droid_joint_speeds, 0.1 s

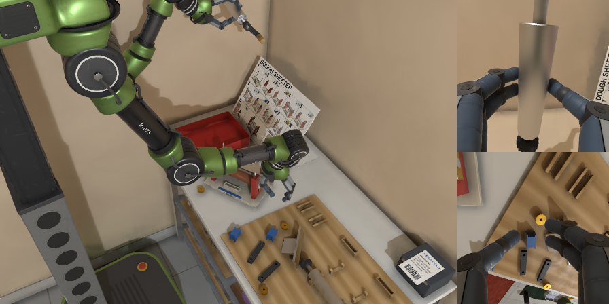R joints 12 19 68 20 -108 45, 554 -302 140, 11 -15 -98, 57 -80 19, 30, tips 0 -24 146, 12 23 147, -12 23 147. L joints -7 19 128 5 -108 -4, 658 121 590, 95 -25 -17, -17 4 -98, 29, tips 0 24 144, 12 -22 146, -12 -22 146. Torso joints 830. Base. Camera -94 -996 1223, 39 61 -69, 84 -55 0

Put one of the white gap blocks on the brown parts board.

[-0.29, 0.13, -0.03, 0.51, 0.00, 0.66, 0.75, 0.000, -0.011, 0.000, 0.000, 0.015, 0.000, 0.000, 0.009, 0.000, 0.00, 0.00, 0.00, 0.00, 0.00, 0.00, 0.89, 0.000, 0.000, 0.000, 0.000, 0.000, 0.000, 0.000, 0.000, 0.000, 0.000, 0.000, 0.000, 0.00]
